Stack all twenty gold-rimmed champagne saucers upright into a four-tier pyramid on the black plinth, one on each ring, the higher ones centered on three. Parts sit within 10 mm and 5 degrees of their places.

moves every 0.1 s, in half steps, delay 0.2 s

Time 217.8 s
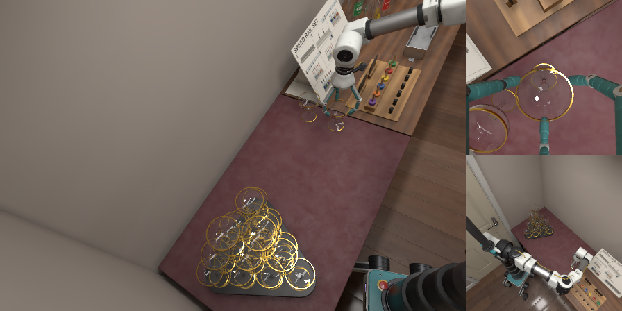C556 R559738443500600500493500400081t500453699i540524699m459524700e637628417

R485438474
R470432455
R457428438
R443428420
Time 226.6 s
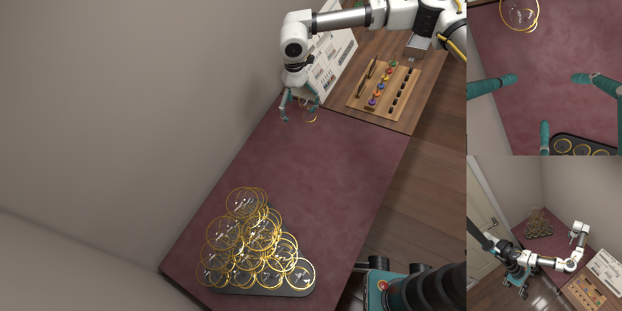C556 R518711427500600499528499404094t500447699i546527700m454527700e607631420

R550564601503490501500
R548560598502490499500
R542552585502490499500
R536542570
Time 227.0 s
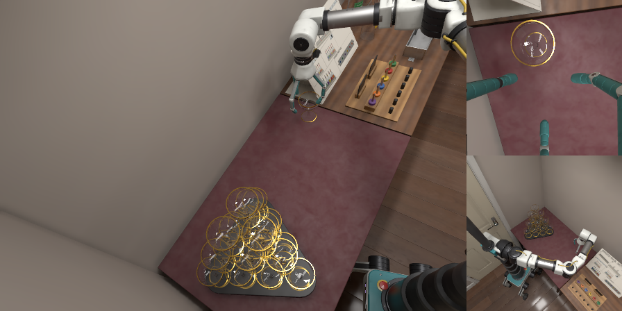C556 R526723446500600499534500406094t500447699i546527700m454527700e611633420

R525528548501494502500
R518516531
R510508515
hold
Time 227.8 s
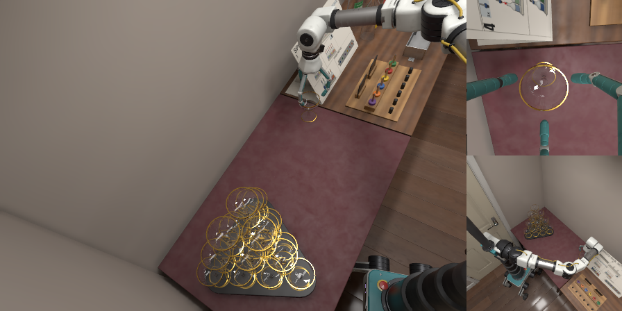C556 R533732460500600500539500408094t500447699i546527700m454527700e611635420

R499534496
R499534496
R502526496
R502516499
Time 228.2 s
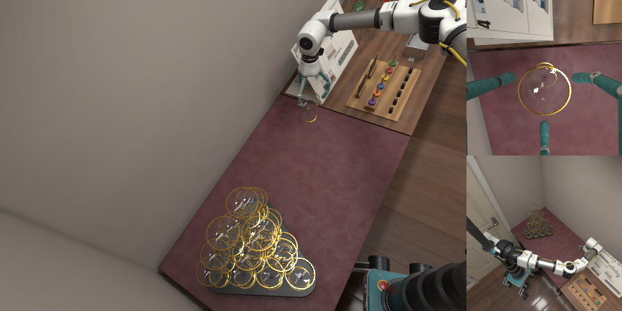C556 R532737460500600499539499408098t500444700i548528700m452528700e609637420

hold
hold
hold
hold
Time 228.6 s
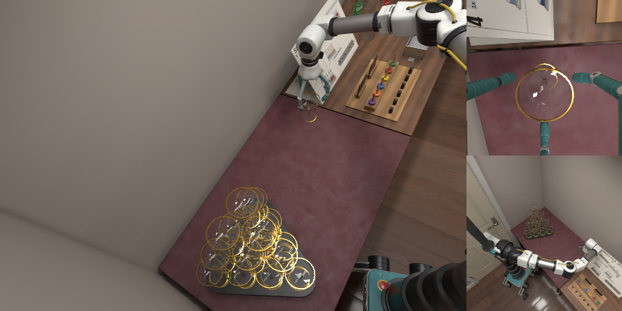C556 R532739460500600500539500408098t500444700i548528700m452528700e608638420

Rt500505500i496497500m504497500
Rt500510500i491494500m509494500
R502496496t500511500i490494500m510494500
Rt500502499i497499499m503499499
Rt500505499i491495499m509495499
Rt500512498i483490497m517490497
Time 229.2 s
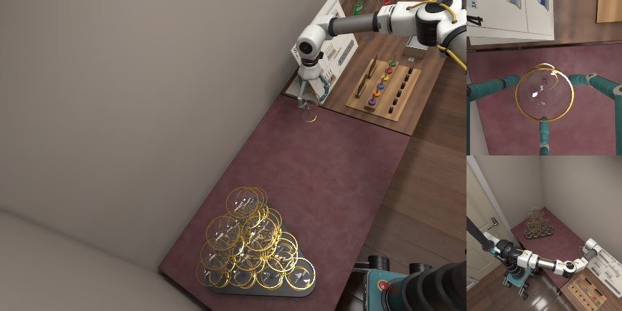C556 R532739460500600500539500408082t500452700i542524700m459524700e608638420

Rt500516497i478488496m522488496
Rt500516498
R501492497t500515498
R501488497
R501478494t500514498
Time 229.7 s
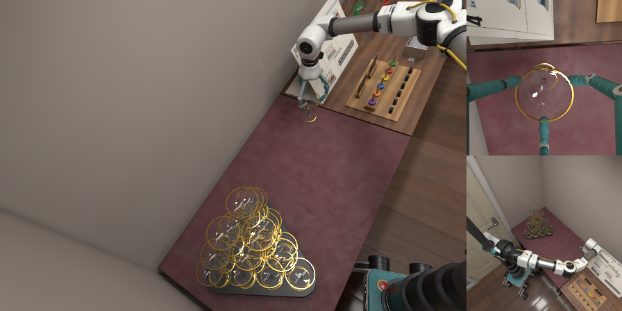C556 R532740460500600500539500408080t500454699i540523699m460523699e608638420

R500466493
R497450485
R492436474
R484426458
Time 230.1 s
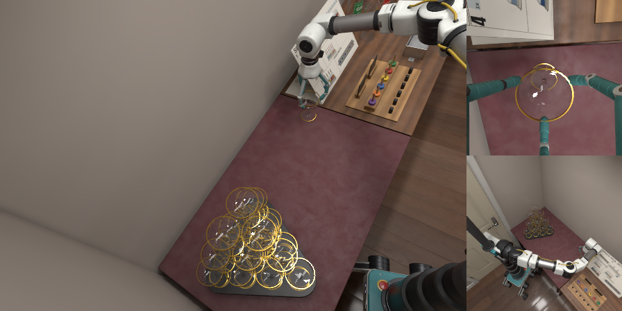C556 R532736459500600500539500408080t500454699i540523699m460523699e610636420

R477420439
R470418422
R464416409
R460416399
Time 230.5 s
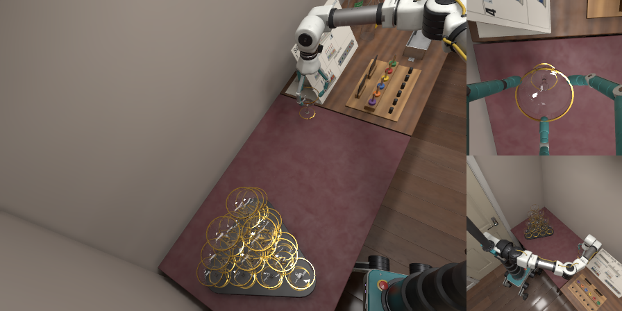C556 R529724452500600500539500408080t500454699i540523699m460523699e612633420

R458414396
R460416395e472484502
R458414396
R460416395
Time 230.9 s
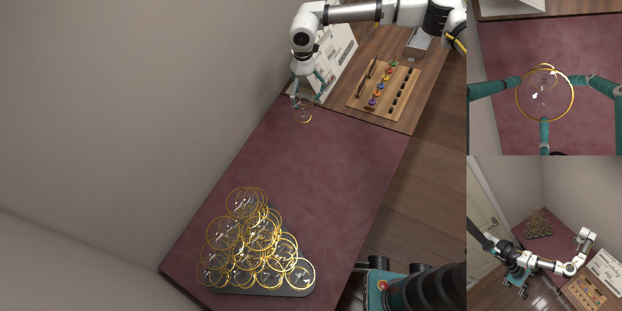C556 R522710435500600500539500408080t500454699i540523699m460523699e610631421

R457416394
R458416396
R458414396
R460416395
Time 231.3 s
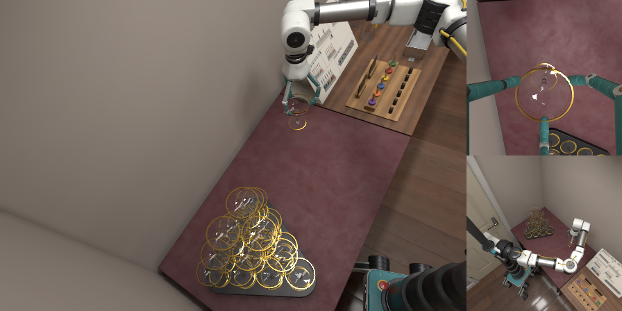C556 R515697420500600500539500408079t500454699i540523699m460523699e605629420

R460414395
R460416395
R458414396
R460416395e423466474
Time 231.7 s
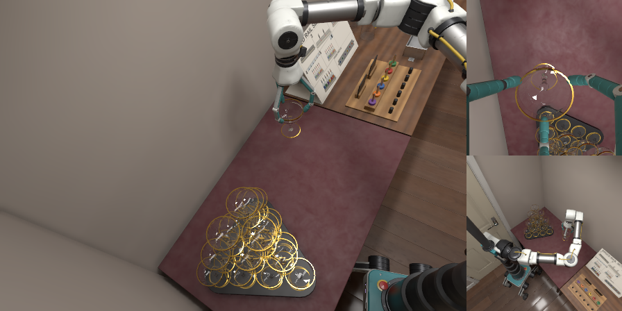C556 R506681399500600500539500408079t500454699i540523699m460523699e590626418

R460416395
R460416395e423452467
R460416395e430434462
R460416395e435416456
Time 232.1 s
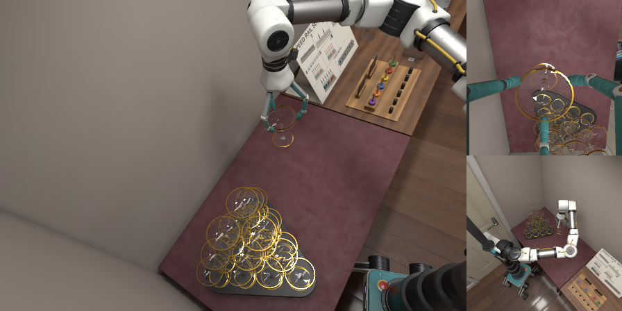C556 R499667381500600500539500408079t500454699i540523699m460523699e575619413

R460416395e442412452
R460418395e442412445
R457424394e438426438
R457434392e435444435
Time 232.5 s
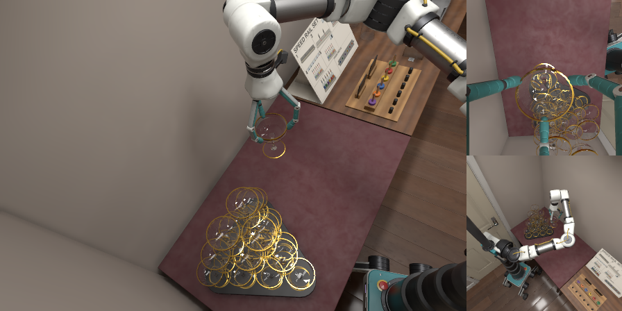C556 R492655366500600500539500408079t500454699i540523699m460523699e566608407

R455446388e437448429
R454460382e439450425
R453474378e437456419
R452486376e433474417
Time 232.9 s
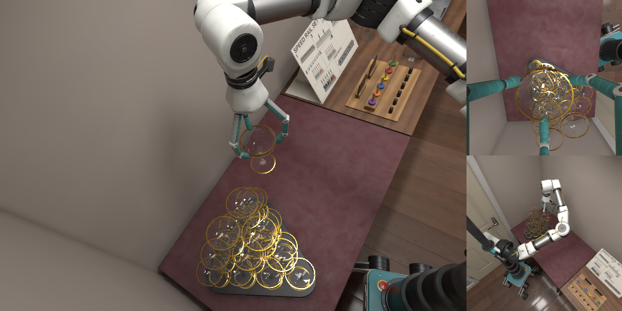C556 R483642345500600500539500408079t500454699i540523699m460523699e552593391

R451494379
R455496388
R462498403
R474496424
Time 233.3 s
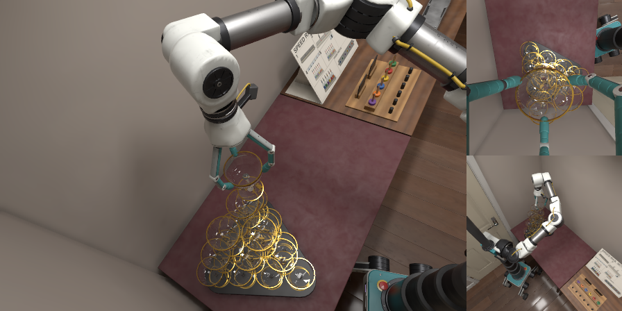C556 R474640324501600500539500408079t500454699i540523699m460523699e540589376

R482496447
R491496468
hold
R500498493
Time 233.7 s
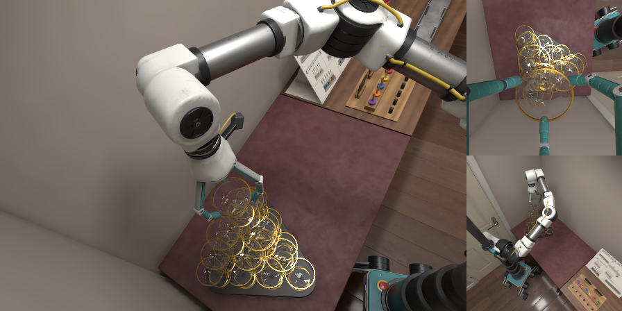C556 R469640311500600500539500408079t500454699i540523699m460523699e535588367

hold
hold
hold
R503508498
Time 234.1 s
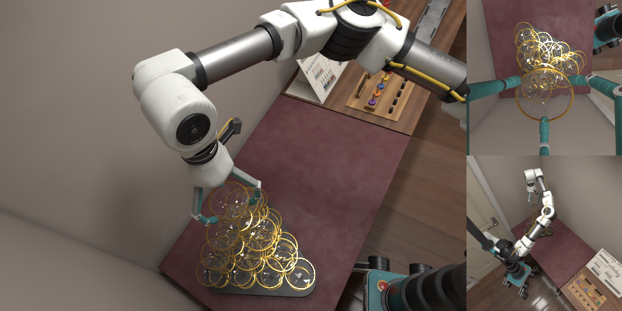C556 R468640310500600500539500408079t500454699i540523699m460523699e534588367

R503518498
R503528498
R502528499
R502524499
R503518498
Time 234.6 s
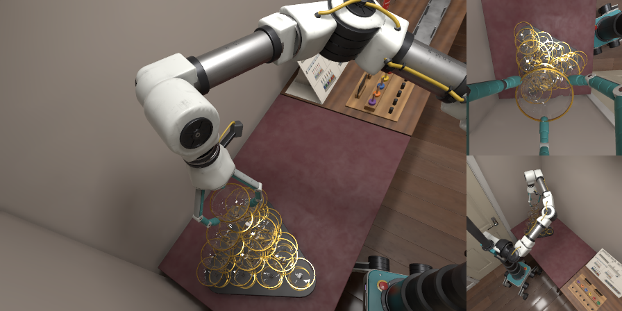C556 R468643310500600500539500408079t500454699i540523699m460523699e534590368

R502512496
R502506496t500513499i478489496
hold
hold
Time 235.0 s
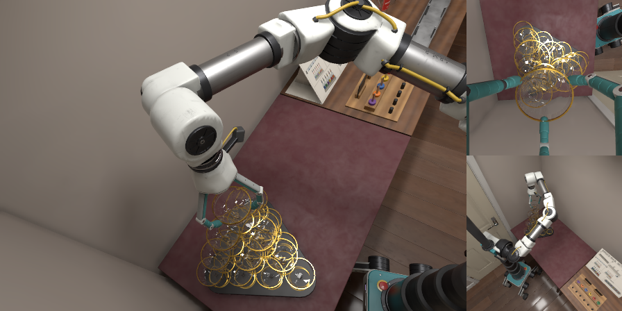C556 R469647311500600500539500408079t500454699i540523699m460523699e534592369

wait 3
R502498496t500507500i489494499m511494499
Rt500500499i500500501m500500501
Rt500499500i501501500m499501500
Rt500499500i501501500m499501500
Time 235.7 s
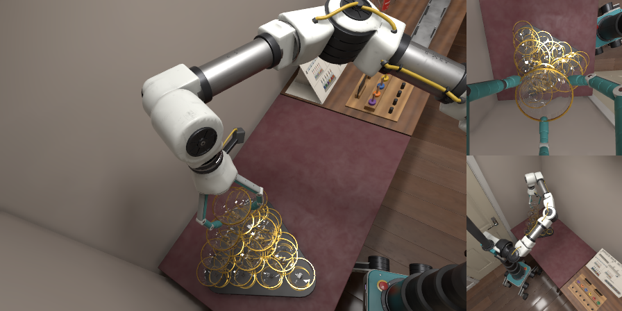C556 R468648310500600500539500408081t500453699i541524700m459523700e534592369

Rt500498500i501501499m499501499
Rt500498500i502501500m498501500
Rt500495500i504502500m496502500
hold
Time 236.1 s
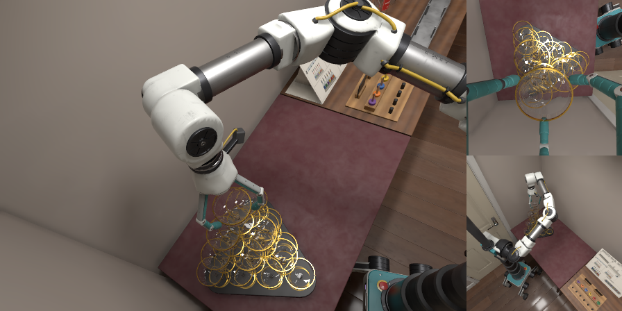C556 R468648310500600500539500408086t500450699i543525699m457525699e534592369

hold
hold
Rt500500501
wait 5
R503500498
hold
hold
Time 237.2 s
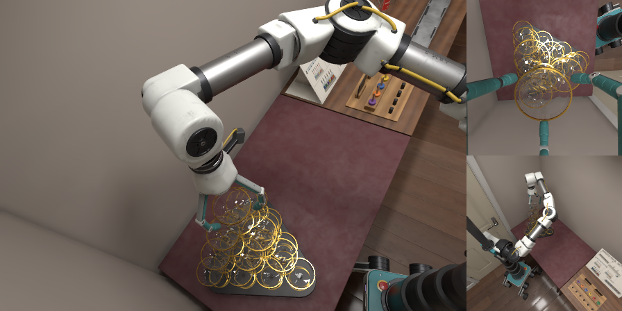C556 R469648310500600500539500408093t500447700i546527700m454526700e534592369

hold
R502492496
R503486498
R504474499
R505466504
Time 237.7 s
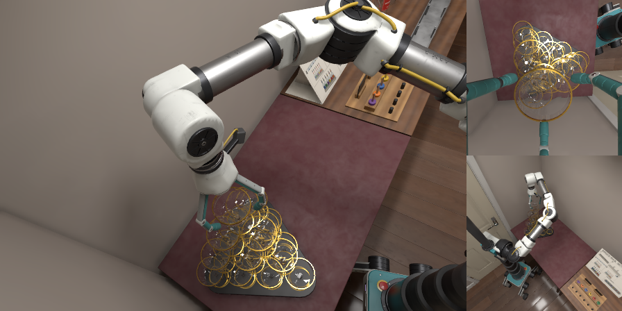C556 R469647311500600500539500408093t500447700i546527700m454526700e534592369

R511460517
R519458533
R530464557
R539472577
